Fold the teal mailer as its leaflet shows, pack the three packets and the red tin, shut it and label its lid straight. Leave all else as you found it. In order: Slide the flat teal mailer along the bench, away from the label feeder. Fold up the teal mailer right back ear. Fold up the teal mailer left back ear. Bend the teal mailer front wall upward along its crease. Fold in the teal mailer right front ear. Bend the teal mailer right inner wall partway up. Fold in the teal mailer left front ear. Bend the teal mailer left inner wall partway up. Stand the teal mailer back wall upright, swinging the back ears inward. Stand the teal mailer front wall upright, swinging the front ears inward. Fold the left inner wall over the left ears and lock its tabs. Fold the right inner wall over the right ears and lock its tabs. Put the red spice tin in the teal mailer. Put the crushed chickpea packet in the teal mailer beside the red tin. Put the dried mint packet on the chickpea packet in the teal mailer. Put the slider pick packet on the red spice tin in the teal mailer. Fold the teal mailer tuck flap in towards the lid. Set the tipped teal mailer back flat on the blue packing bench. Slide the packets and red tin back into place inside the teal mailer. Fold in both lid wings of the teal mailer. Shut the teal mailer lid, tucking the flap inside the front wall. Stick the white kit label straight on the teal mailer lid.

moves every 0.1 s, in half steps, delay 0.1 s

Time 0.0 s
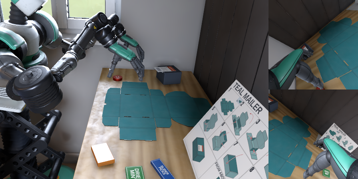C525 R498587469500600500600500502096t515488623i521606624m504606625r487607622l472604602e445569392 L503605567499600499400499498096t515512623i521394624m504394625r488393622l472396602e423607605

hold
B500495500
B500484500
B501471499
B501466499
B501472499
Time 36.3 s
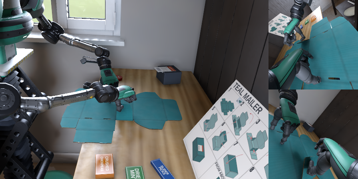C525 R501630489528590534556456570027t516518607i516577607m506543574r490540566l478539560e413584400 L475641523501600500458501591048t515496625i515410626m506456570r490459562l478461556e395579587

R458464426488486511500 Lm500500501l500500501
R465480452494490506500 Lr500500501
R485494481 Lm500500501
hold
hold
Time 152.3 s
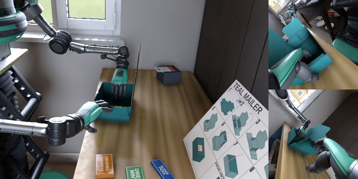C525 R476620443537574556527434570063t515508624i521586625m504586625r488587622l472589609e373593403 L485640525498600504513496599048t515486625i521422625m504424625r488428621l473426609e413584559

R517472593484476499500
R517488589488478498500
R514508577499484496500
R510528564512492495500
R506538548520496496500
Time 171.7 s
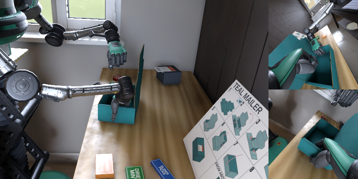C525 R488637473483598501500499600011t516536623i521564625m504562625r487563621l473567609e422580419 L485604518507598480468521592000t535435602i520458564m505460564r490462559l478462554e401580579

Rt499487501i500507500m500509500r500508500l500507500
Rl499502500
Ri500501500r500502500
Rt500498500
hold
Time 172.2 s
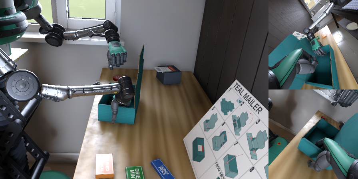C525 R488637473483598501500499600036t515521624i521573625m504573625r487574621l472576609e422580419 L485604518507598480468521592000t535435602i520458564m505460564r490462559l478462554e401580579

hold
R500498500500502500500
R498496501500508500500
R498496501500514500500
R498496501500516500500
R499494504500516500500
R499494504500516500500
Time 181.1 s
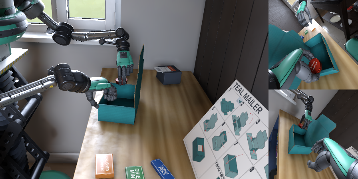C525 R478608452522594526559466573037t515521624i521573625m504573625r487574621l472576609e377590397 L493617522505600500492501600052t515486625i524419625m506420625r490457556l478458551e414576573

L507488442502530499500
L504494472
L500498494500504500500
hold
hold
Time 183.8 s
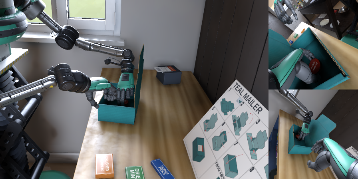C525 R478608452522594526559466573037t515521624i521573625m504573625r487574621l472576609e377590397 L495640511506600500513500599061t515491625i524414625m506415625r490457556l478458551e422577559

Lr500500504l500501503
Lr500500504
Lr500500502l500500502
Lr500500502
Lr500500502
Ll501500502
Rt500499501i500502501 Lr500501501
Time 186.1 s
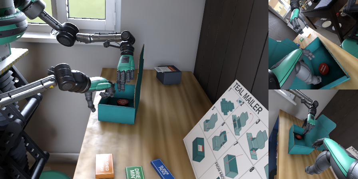C525 R478608452522594526559466573075t515502624i523593626m506592625r490540566l478539560e377590397 L494617512506600498510501599071t515496625i524411625m506411625r490460566l479460559e420575566

R510524434492532512500t500498500e485502502 L471486548484468499500
R512526428491534514500r500500501l500500501 L468494549484464499500
R512526428491536514500 L468496549484464499500
R514526427491536514500 L468496549484464497500
R512528426491536514500 L468496549484464497500
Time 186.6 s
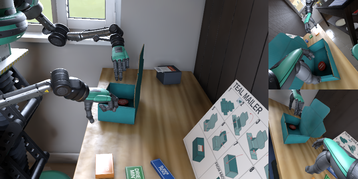C525 R480613436517597516579477557072t515503624i523591626m506591625r490541566l479539560e374591397 L487611523510599488482514597071t515496625i524411625m506411625r490460566l479460559e404580578

R512526426491536514500 L468496549486466498500
R513526429491534514500 L471496548485466500500
R514526427491534514500 L469496547484466499500
R513528429491536514500 L469496547484464497500
R514528427490536514500e517504512 L469496547484464497500
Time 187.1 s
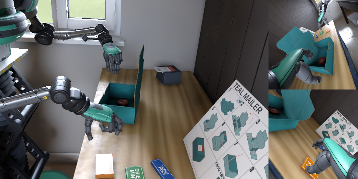C525 R483621417507600506595491530072t515503624i523591626m506591625r490541566l479539560e375591397 L479610535517596478453527584071t515496625i524411625m506411625r490460566l479460559e382581586

R511520443492528512500 L476496539488472498500
R505508470 L488498519
hold
R500500500498500499500
hold
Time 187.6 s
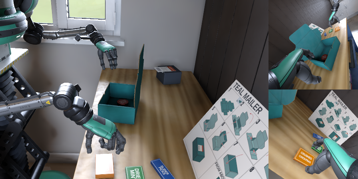C525 R485625405500600501599500512072t515503624i523591626m506591625r490541566l479539560e378591399 L475609543523594474438535571071t515496625i524411625m506411625r490460566l479460559e369581586

hold
R495534494500510500500
R493568489500520500500
R494576494500516500500 L500500500
R497560497
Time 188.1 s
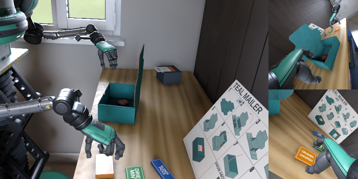C525 R484632404499600500600501505073t515503624i523591626m506591625r490541566l479539560e376592401 L475609543523594474439534571071t515496625i524411625m506411625r490460566l479460559e370581586

R498534499500502500500
hold
R500500500
hold
Rt500502500i500498500m501497500
Rt500505500i500496500m501495500
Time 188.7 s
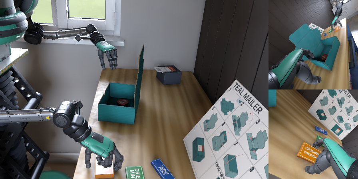C525 R484640404499600500600501501073t515503624i523591626m506591625r490541566l479539560e375593403 L475609543523594474439534571071t515496625i524411625m506411625r490460566l479460559e370581586

hold
Rt500504500i500496500m500495500
Rt500504500i500496500m500495500
Rt500504500i500496500m500495500
Rt500504500i500496500m500495500
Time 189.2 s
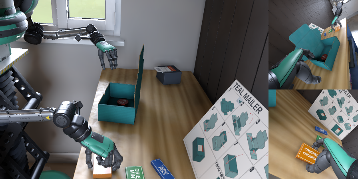C525 R484640404499600500600501501060t515509624i523585626m507583625r490541566l479539560e375593403 L475609543523594474439534571071t515496625i524411625m506411625r490460566l479460559e370581586

Rt500504500i500496500m500495500
Rt500499500i500495500m499500500
Ri500495500m500501500
Ri500495500
Rt500505500i500500499m500497500
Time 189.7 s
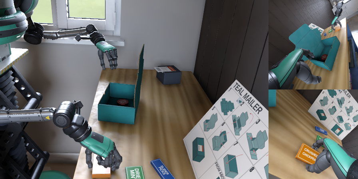C525 R484640404499600500600501501057t515509624i523579626m506582626r490541566l479539560e375593403 L475609543523594474439534571071t515496625i524411625m506411625r490460566l479460559e370581586

Rt501510499i500499499m500495499r500500498l500500498
Rt501515499i500497500m500493499r500500497l501500497
Rt501512499i500495500
Rt500512499i499493499m500492498r500500497l501501497
Ri499493499r500500497
Rl501500498
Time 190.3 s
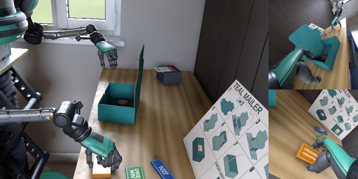C525 R484640404499600500600501501053t515512624i524579625m507580625r490540563l479539557e375593403 L475609543523594474439534571071t515496625i524411625m506411625r490460566l479460559e370581586

Rm500493499r500500497l500500498
R500492500
R501460502r500501497l500500498
R501430509499496498500
R504428535499484498500r500501498l500501498
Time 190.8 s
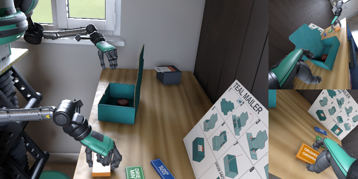C525 R484637404499600500600501501053t515511624i523579625m507580625r490540559l479540553e375593403 L475609543523594474439534571071t515496625i524411625m506411625r490460566l479460559e370581586

R506448562498470499500
R509468580500462500500
R510482583500460500500r500501499l500501499
R510486583500460500500
R510486583500462500500
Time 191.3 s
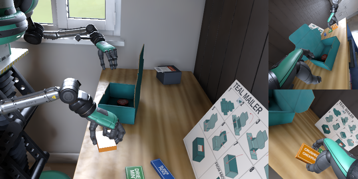C525 R485625419501600499596499526053t515511624i523579625m507580625r490541557l478541551e380592400 L475609543523594474439534571071t515496625i524411625m506411625r490460566l479460559e370581586

R510486585500462500500r499501499e536502511
R508486584500460500500e540500514
R508486582501460498500
R510486583499462498500
R510488583500462500500
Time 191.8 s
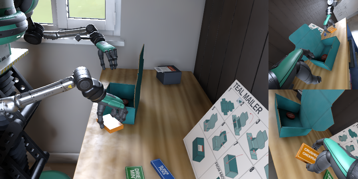C525 R488622439501600499583500555053t515511624i523579625m507580625r490543556l478542551e390591402 L475609543523594474439534571071t515496625i524411625m506411625r490460566l479460559e370581586

R510486583500460500500
R508484582501460498500
R508486582501462498500
R510486583500462500500
R510486585500462500500
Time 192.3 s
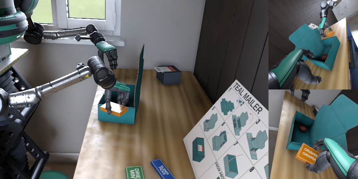C525 R491618462504600499556499583053t515511624i523579625m507580625r490543556l478542551e403589408 L475609543523594474439534571071t515496625i524411625m506411625r490460566l479460559e370581586

R510484585501462498500
R508484582499460498500
R510484583499460498500e565464528
R510486576500464500500e566456518
R507492546500478500500e541470510
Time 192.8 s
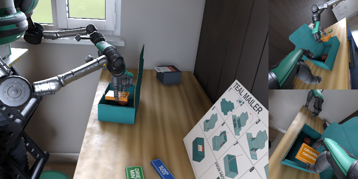C525 R493614485505600499523500597053t515511624i523579625m507580625r490543556l478542551e419583418 L475609543523594474439534571071t515496625i524411625m506411625r490460566l479460559e370581586

R501496517e513490504
hold
hold
hold
hold
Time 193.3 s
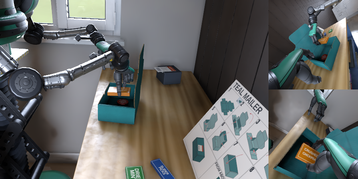C525 R494613491505600499514500599053t515511624i523579625m507580625r490543556l478542551e424579419 L475609543523594474439534571071t515496625i524411625m506411625r490460566l479460559e370581586

R500540500
R498580501e492506493
R496602501e491506495
R499596498
R498578499
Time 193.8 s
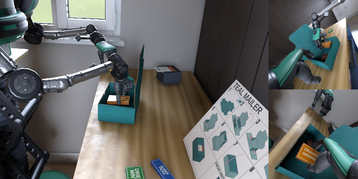C525 R494627491505600499514501599053t515511624i523579625m507580625r490543556l478542551e423580419 L475609543523594474439534571071t515496625i524411625m506411625r490460566l479460559e370581586

R498554499
R500526500
hold
hold
hold
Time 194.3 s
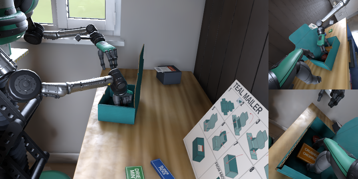C525 R493639491505600499514500599053t515511624i523579625m507580625r490543556l478542551e421582421 L475609543523594474439534571071t515496625i524411625m506411625r490460566l479460559e370581586

Rt501509499i500496500m499495499
Rt500503500i500499500m500498500
Rt500499500i500501500m500501500
Rt500499500i500501500m500501500
Rt500499500i500502500m500502500
Rt500498500i500503500m500502500
Rt500495500i500507500m500506500r500499501l500499501
Rt500493500i500508500m500508500r500499502
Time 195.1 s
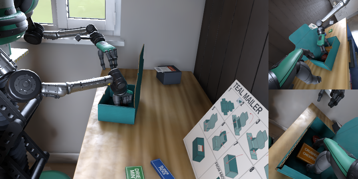C525 R493639491505600499514500599058t515509624i524581625m506582626r490543556l478542551e421582421 L475609543523594474439534571071t515496625i524411625m506411625r490460566l479460559e370581586

Rt500496500r500498506l501498505
Rr500499505l501499504
hold
Rr500500502l501499503
Rr500500502
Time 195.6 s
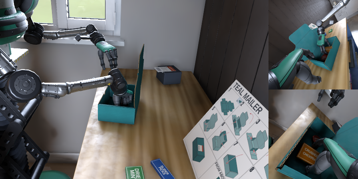C525 R493639491505600499514500599071t515503624i524589625m507590626r490541562l478539556e421582421 L475609543523594474439534571071t515496625i524411625m506411625r490460566l479460559e370581586

Rl501499503
Rr500500502
R500494500t500499500i500502500m500501500r500500502
R500464500r500500502l500501501
R500428500
R500408500
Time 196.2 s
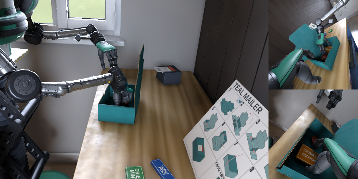C525 R493634491505600499514500599073t515503624i524591625m507591626r490541565l479539559e421582420 L475609543523594474439534571071t515496625i524411625m506411625r490460566l479460559e370581586

R499406496
R498410487500504500500
R495422469501512502500
R492448439501522502500
R486476410501532502500
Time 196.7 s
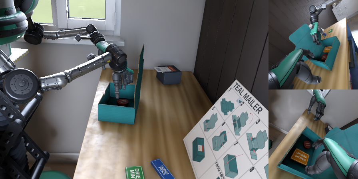C525 R493612486505600499520500598073t515503624i524591625m507591626r490541566l479539559e423579414 L475609543523594474439534571071t515496625i524411625m506411625r490460566l479460559e370581586

R482492396501538502500
R484494395501540502500
R489496398499540502500
R495500400499538502500
R503508401499538502500
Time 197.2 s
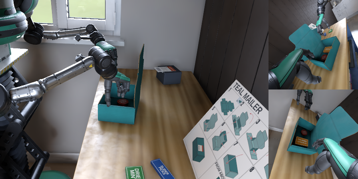C525 R489610460504600499551499586073t515503624i524591625m507591626r490541566l479539559e410581396 L475609543523594474439534571071t515496625i524411625m506411625r490460566l479460559e370581586

R513514402500538500500
R524520403502538501500
R532522403501538502500
R536526404499540502500
R538526405500540500500
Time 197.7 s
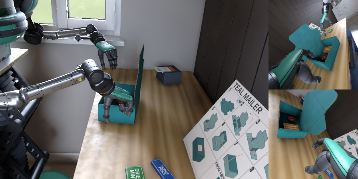C525 R493613437502600500575499566073t515503624i524591625m507591626r490541566l479539559e400579386 L475609543523594474439534571071t515496625i524411625m506411625r490460566l479460559e370581586

R536526404500540500500
R536526404500538500500
R535526406500538500500
R536526404499538502500
R536524404499540502500
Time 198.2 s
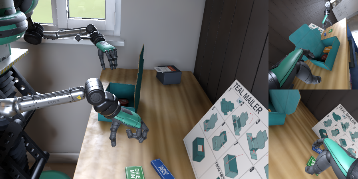C525 R504621410501600500595499532073t515503624i524591625m507591626r490541566l479539559e398578384 L475609543523594474439534571071t515496625i524411625m506411625r490460566l479460559e370581586

R533524412500536500500
R521516446500524500500
R508504480
hold
hold
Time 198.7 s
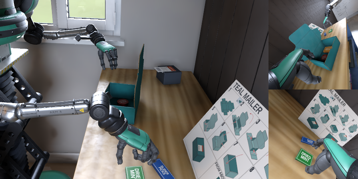C525 R509625395499600501599501511073t515503624i524591625m507591626r490541566l479539559e401578385 L475609543523594474439534571071t515496625i524411625m506411625r490460566l479460559e370581586

hold
hold
R500536500500502500500
R499570502500504500500
R498578501
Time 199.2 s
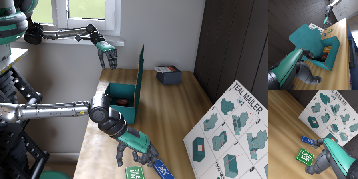C525 R509630395499600500599501511073t515503624i524591625m507591626r490541566l479539559e401578386 L475609543523594474439534571071t515496625i524411625m506411625r490460566l479460559e370581586

R500558500
R500532500
R500512500
hold
hold
Rt500506500i500494500m500495500
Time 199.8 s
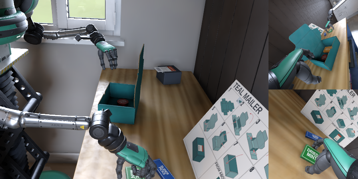C525 R509640395500600500600500510073t515503624i524591625m507591625r490541566l479539559e402581390 L475609543523594474439534571071t515496625i524411625m506411625r490460566l479460559e370581586

hold
hold
R498500501500500500500t500505500i500495500m500495500
Rt500505500i500495500m500495500
R500500500i500495500m500495500
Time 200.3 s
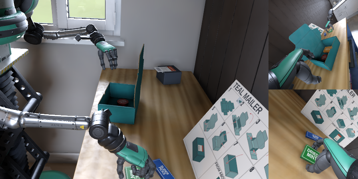C525 R509640395500600500600500510060t515510624i524584625m506586625r490541566l479539559e402581390 L475609543523594474439534571071t515496625i524411625m506411625r490460566l479460559e370581586

Rt500504500i500495500m500495500
Rt500504500i500495500m500495500
Rt500499500i500499500m500495500
Rt500499500m500499500
Rt500505500i500498500m500499500
Rt501511499i500496499m500497499r500500497l500500498
Rt501514499i500494500m500496499l501500497
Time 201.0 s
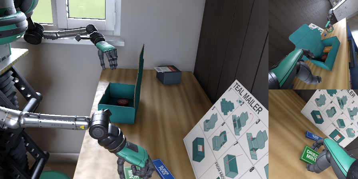C525 R509640395500600500600500510052t515512624i524579625m507580625r490541566l479539559e402581390 L475609543523594474439534571071t515496625i524411625m506411625r490460566l479460559e370581586

Rt501512499m500495499r500500497
Rt500512499i499493500m500494499r500500497l501501497
Ri499493499
Rr500500497l500500498
Rr500501497l500500498
hold
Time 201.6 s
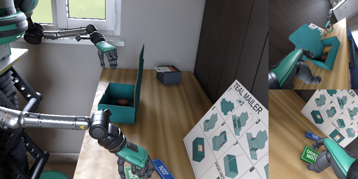C525 R509640395500600500600500510050t515514624i524578625m507580625r490541561l479540555e402581390 L475609543523594474439534571071t515496625i524411625m506411625r490460566l479460559e370581586

R500480500t501512499r500501497l500501498
R499446502
R494426519498492499500
R482430547498480499500r500501499l500501499
R472446571500470500500
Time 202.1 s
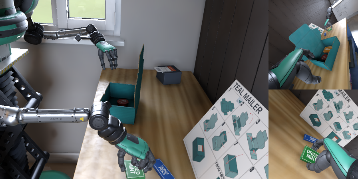C525 R509631396500600500599500512050t515514624i524578625m507580625r490542557l478541552e401579387 L475609543523594474439534571071t515496625i524411625m506411625r490460566l479460559e370581586

R468460582500466500500
R468468591500464500500
R468470591500462500500
R466472590500462500500
R466472590500462500500
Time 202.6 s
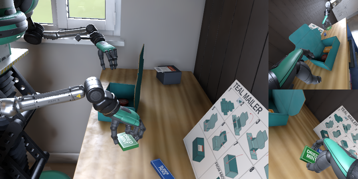C525 R501621417501600499592500540050t515514624i524578625m507580625r490542557l478542551e398579385 L475609543523594474439534571071t515496625i524411625m506411625r490460566l479460559e370581586

R466470592500462500500
R466470590500462500500e512506514
R468472591500462500500
R470476591500462500500
R478478592501462498500
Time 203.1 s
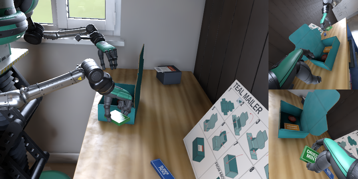C525 R492613441502600498573500569050t515514624i524578625m507580625r490542557l478542551e400580388 L475609543523594474439534571071t515496625i524411625m506411625r490460566l479460559e370581586

R486488592500464500500
R496496595500464500500
R506502596500462500500
R512506598501462498500
R514510596501464498500
